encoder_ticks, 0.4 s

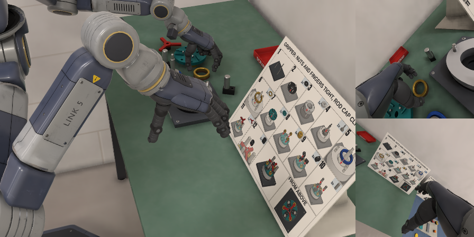R joints 90 71 -50 118 77 -99 15, 375 -380 327, 0 0 -100, 100 0 0, 96, tips 15 -12 123, 21 106 124, 4 106 125, -13 107 122, -28 104 102. L joints 47 51 -79 72 46 -49 8, 607 217 36, 2 -1 -100, -96 28 -2, 61, tips 15 -9 125, 24 -85 126, 6 -85 126, -10 -40 66, -21 -39 60. Torso joints 657. Base. Camera 199 -973 865, 20 74 -64, 96 -28 -2
3073,2855,1483,3390,2929,927,2218,96,15,-12,123,21,106,124,4,106,125,-13,107,122,-28,104,102,2581,2633,1145,2862,2566,1495,2138,61,15,-9,125,24,-85,126,6,-85,126,-10,-40,66,-21,-39,60,657,0,0,2048

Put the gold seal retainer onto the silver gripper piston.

3073,2855,1483,3390,2929,927,2218,96,15,-12,123,21,106,124,4,106,125,-13,107,122,-28,104,102,2576,2617,1142,2838,2560,1520,2126,61,15,-9,125,24,-85,126,6,-85,126,-10,-40,65,-21,-39,60,657,0,0,2048
